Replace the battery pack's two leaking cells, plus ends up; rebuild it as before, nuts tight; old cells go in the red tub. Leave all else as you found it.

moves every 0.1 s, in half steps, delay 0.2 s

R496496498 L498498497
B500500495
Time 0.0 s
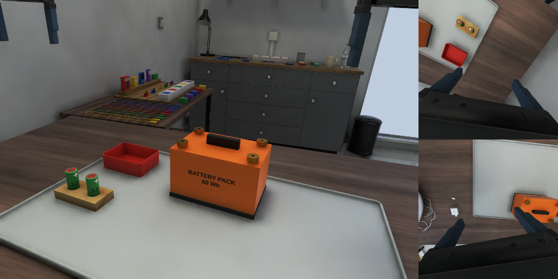C522 R569507355500600500400500507110e597489237 L396509415500600500400500507110e295470339

B500500481
R501496497 B500500464
L502496496 B500500449
B500500439
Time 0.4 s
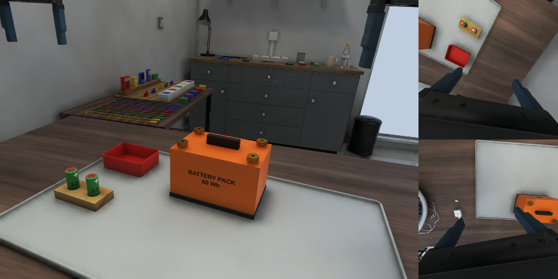C522 R572507351500600500400500510110e598489232 L401509415500600500400500510110e299470341

B500500436
B500500438
B500500446
B500500458
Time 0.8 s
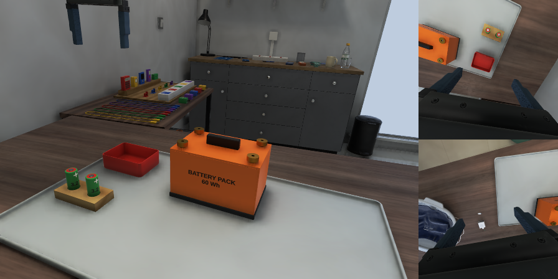C522 R600508316500600500404500529110e601490199 L443509411500600500404500529110e324470357

B500500475
hold
hold
hold
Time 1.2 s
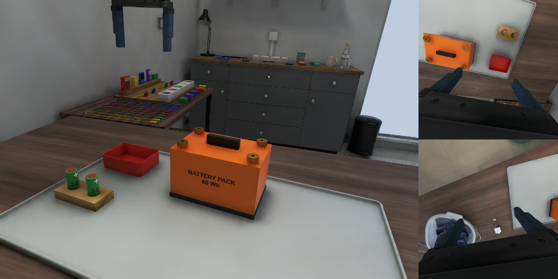C522 R610508296500600500407500538110e599489176 L464509406499600500407499538110e344471366

hold
hold
hold
hold
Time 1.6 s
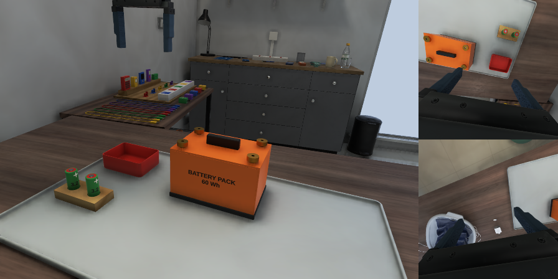C522 R610507296500600500408500538110e599489175 L464509407500600500408500538110e344470366

hold
E509504
E532513
E562526
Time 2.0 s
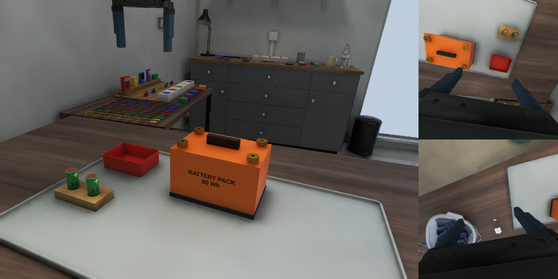C522 R610507296500600500407500538110e599489175 L464509407500600500407500538110e344470366

E585536
E589537
E569529
hold
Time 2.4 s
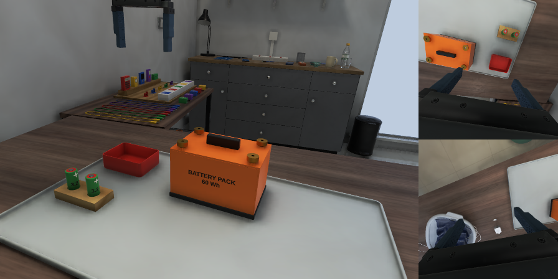C522 R610507296500600500407500538110e599489175 L464509407500600500407500538110e344470366

hold
hold
hold
hold
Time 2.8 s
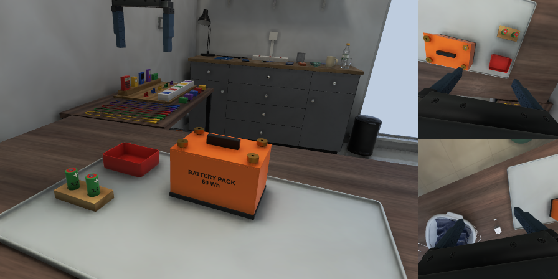C522 R610507296500600500407500538110e599489175 L464509407500600500407500538110e344470366

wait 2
R484504517500518500460 L507516492500496500460
R471512536500538500460 L519536484500490500460
R455520555500566500460 L530558479499482498460
R449524564500586500460e499472563 L535566477499476498460
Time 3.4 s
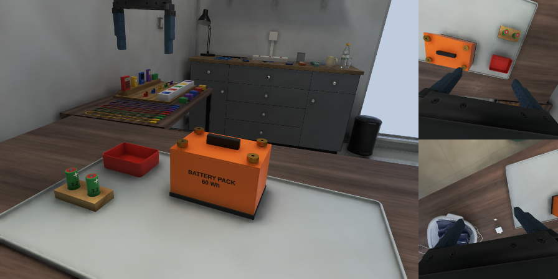C522 R608508299500600500411500546109e599489176 L465511405500600500407500536110e344471366

R443526571502598499462e497468568 L539572470500472500460
R442524569502598499500e495468573 L539572470502470499476
R442526569502600499500e494472576 L539572470502468499500
R442526569500600500500e491470579 L537570471500466500500
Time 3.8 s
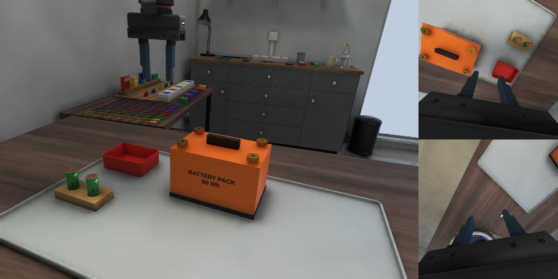C522 R598514313500600500455500589051e599484186 L473526401500600500402500519040e349476368

R441528572500602500500e487468586 L535566472500466500500
R440528575502602499500e485470585 L531558476499470498500
R440528575502602499500e482474588 L526550481499474498500
R438526576502604499500e479476592 L521540483500480500500
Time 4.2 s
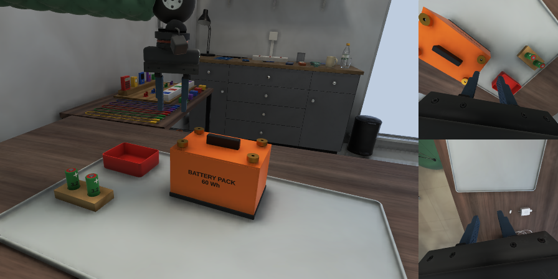C522 R587520326500600499518501598040e597477200 L481540396500600500400500497040e356480369

R438528576502606499500e477476595 L517530485500486500500
R440528575503604501500e474480594 L509516491
R440528575503604501500e468478597 L502504495
R438530576500606500500e462480602
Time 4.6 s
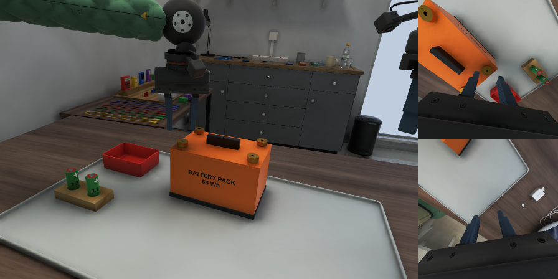C522 R574528344501600499585500552040e593471217 L486550392500600500402500481040e361484370

R438528576500606500500e459482601
R438530576502606499500e456486603
R438528578502610499500e450486605
R438530578502610499500e445490608
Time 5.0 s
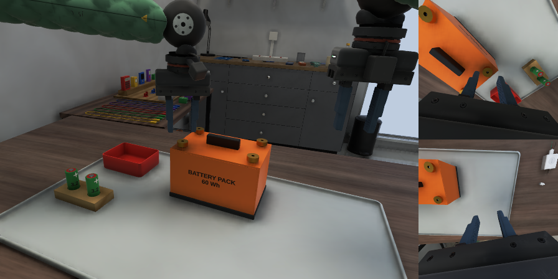C522 R561535361500600499597500477040e586465234 L486550392500600500402500481040e361484370

R438530578502608499500e441494608
R438530578502608499500e437498605
R438526578502610499500e431498606
R443526571500612500500e429500598
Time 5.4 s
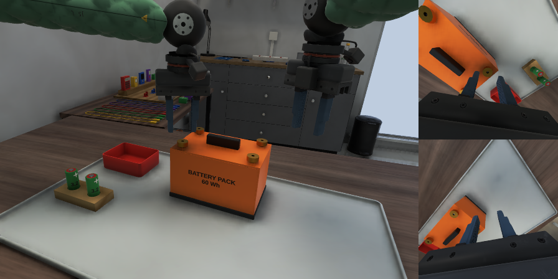C522 R548542378500600500551500414040e575461253 L486550392500600500402500481040e362484370

R448524562500614500500
R456520552502602499500
R464514541502576499500e469538561
R476508529502546499500e491556546
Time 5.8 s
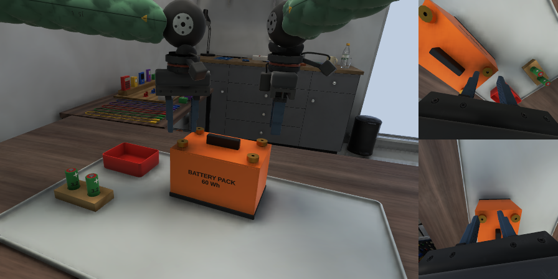C522 R537548393500600499473499404040e562458271 L486550392500600500402500481040e362484370

R491504513500520500500e499548529
hold
hold
hold
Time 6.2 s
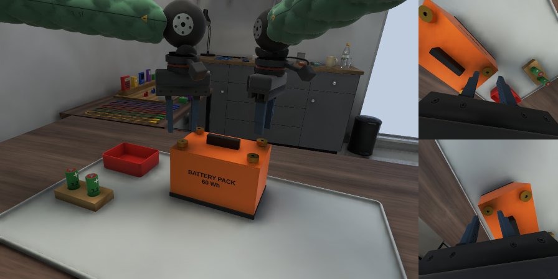C522 R533551399500600500447500415040e559462277 L487551392500600500402500481040e362484370

R498496496500500500500
hold
L499496498
hold
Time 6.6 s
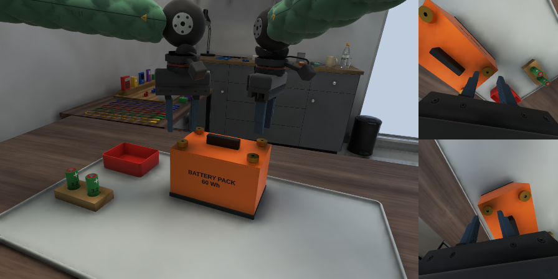C522 R533550398500600500447500415040e559463277 L486550392500600500402500481040e362484370

R497496499
L496496497
hold
L497498499
R499508498 L499510498502500499500
R501524497 L500524500
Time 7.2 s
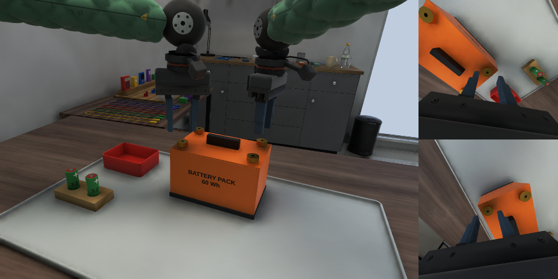C522 R533550398500600500447500415040e559463277 L486550392500600500402500481040e362484370

R503532496 L500532500
R501530497502502499500 L500532500
R499522498 L499524498
R496514497 L498516496500498500500e514514502
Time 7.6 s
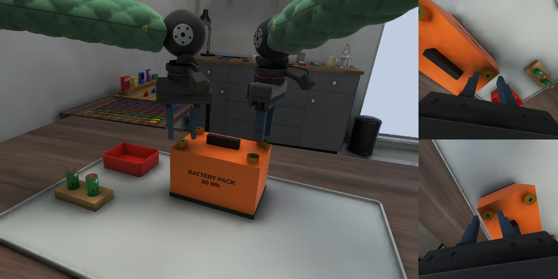C522 R534556398500600500447500415040e560465278 L487556392500600500402500481040e362486370

R496506497500500500500 L496508497
hold
hold
R497498499500500500474 L499496498502500499474
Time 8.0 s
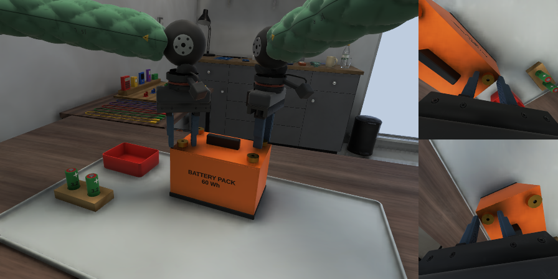C522 R534559398500600500446500416040e560466278 L487559392500600500402500480040e362487371

hold
R499496498
hold
hold
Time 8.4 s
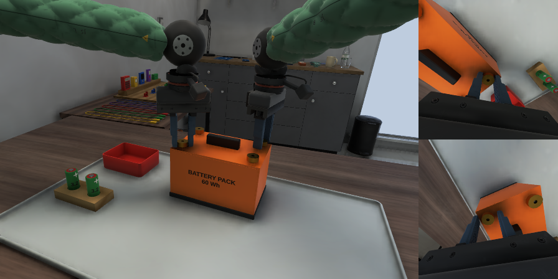C522 R534560398500600500446500416030e560466278 L487559392500600501402500480024e362487371

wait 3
R499496498500454500500 L497496499499454498500
R499496498500408500500 L497496499499408498500
R499496498500388500500 L497496499500386500500e516492497
R499494498500386500500e503540516 L497496499500384500500
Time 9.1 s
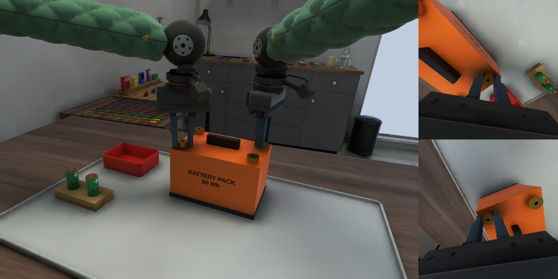C522 R534560398500600500457500410024e561468278 L487559392500600501405501469024e362487371

R499494498500388500500 L497496499500388500500
R497494499502388499500 L497496499500388500500
R497494499502386499500 L497496499500386500500e518490496
R497494499500386500500 L496496497499386498500
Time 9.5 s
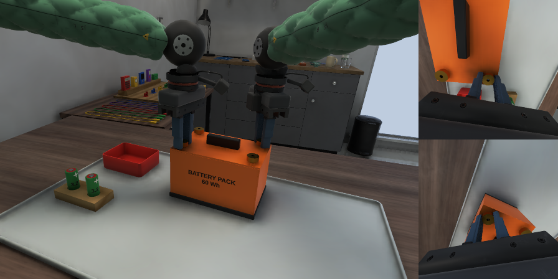C522 R534559398500600500537500407024e564473277 L487559392500600500459501409024e363483370

R497494499500386500500e499534516 L496496497499386498500e520486495
R497494499500386500500 L496496497500386500500
R497494499502386499500 L496496497500386500500
R499494498502386499500 L496496497500386500500e523486493
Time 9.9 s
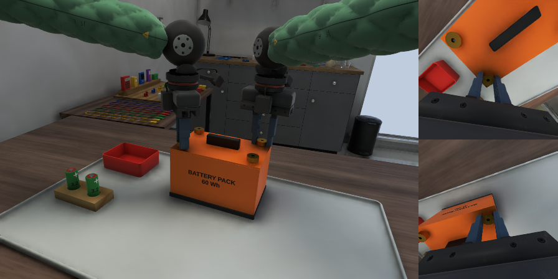C522 R534559398500600500594500465024e567479277 L487559392501600500540500408024e364477368

R497494499500386500500 L496496497498388501500
R497494499500386500500e493528519 L496496497497388499500
R497494499500386500500 L496496497500386500500
R497494499500388500500 L496496497500386500500e528478489
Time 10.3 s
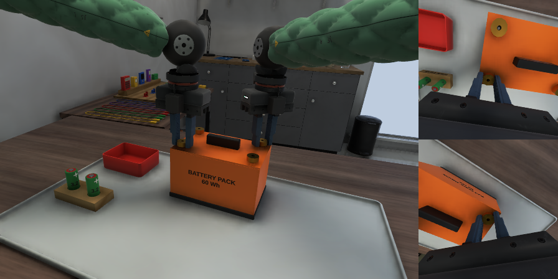C522 R534559398500600500589500546024e569484277 L487559392500600500594500467024e366471366

R497494499500386500500 L496496497500386500500
R497494499500386500500 L496496497500386500500
R497494499500388500500e492524517 L496496497500388500500
R497494499500394500510 L497496499500394500510
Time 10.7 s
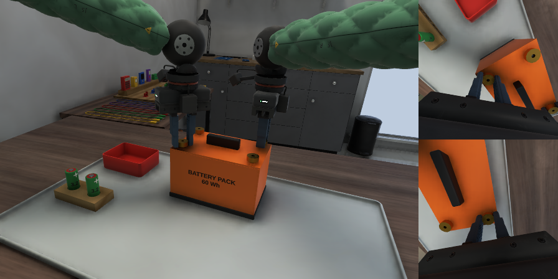C522 R534559398500600500535500594024e570487277 L487559392500600500592500539024e368464363

R497494499500430500509 L497496499500430500509
R497494499500478500500 L497496499500478500500
R497498499500538500500 L497496499500538500500
R497498499500586500500e487502515 L497496499500586500500
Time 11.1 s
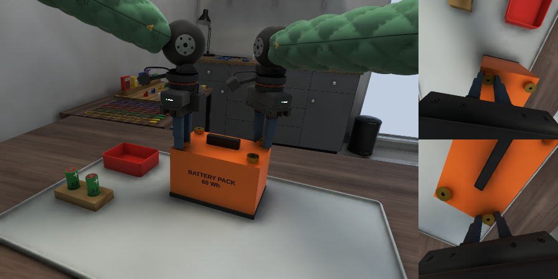C522 R534559398500600500457500590034e570490277 L487559392500600500535500594025e371458360

R497498499500610500500 L497498499500610500500e499550521
R497496499500614500500 L497498499500614500500
R498496496500616500500e485494516 L499496498502616499500
R498498496500616500500 L496498497502616499500
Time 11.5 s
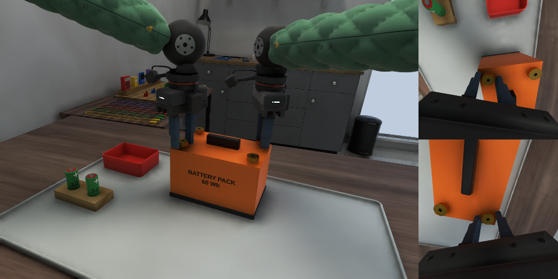C522 R534559398500600500505500600033e570488277 L487559392500600500575500566033e369462362

R497496499500614500500 L497496499500614500500
R497496499500612500500e483494519 L497498499500612500500e505546515
R497496499500614500500 L499498498500614500500
R496496497499612498500 L496496497502612499500
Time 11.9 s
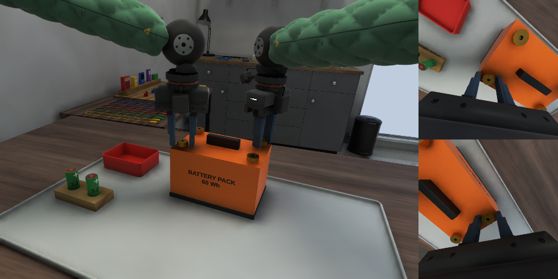C522 R534559398500600500578500563033e569484277 L487559392500600500599500488033e366470366

R496494497499614498500 L497496499500614500500
R497496499500616500500e480490518 L497498499500616500500e508540512
R497496499502614499500 L499498498500612500500
R499496498502614499500 L497496499502614499500
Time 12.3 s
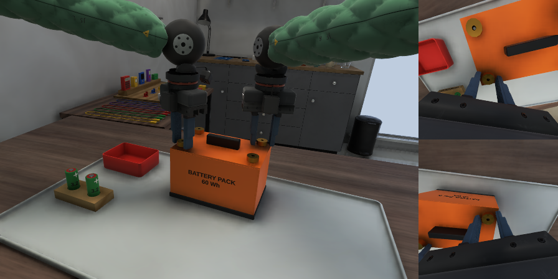C522 R534559398500600500600500496033e567480277 L487559392500600500566500425033e364477368

R499496498500612500500 L497496499502612499500
R497496499500614500500e477490522 L497498499500616500500e511534508
R497496499500614500500 L498498496501616502500
R497496499500612500500 L497496499500612500500
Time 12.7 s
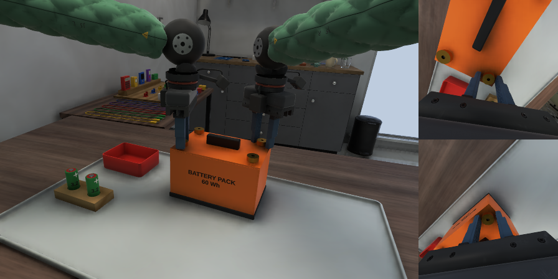C522 R534559398500600500556500417033e565475277 L487559392501600501479501402033e363482369

R497496499500614500500e475490521 L497498499500614500500
R497496499500606500481 L497498499500606500481
R497496499500570500500 L499496498500570500500
R498494496500522500500 L497496499500520500500e512510501
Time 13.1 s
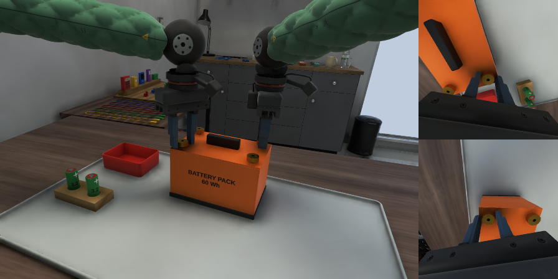C522 R534559398500600500486500401033e562469278 L487559392500600500419500442033e362487371

R499496498500462500500 L497498499500460500500
R499496498500412500500 L497498499500412500500
R499496498500388500500e505542515 L497498499500390500500e516492497
R499496498500386500500 L497498499500386500500
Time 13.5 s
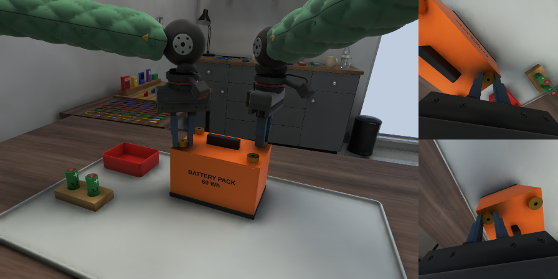C522 R534559398500600500457500410023e561468278 L487559392500600500405500468023e362487371

R499496498500388500500 L497498499500386500500
R499496498500388500500 L497498499500386500500e516490497
R499496498500386500500 L497498499500386500500
R499496498500384500500 L497498499500384500500
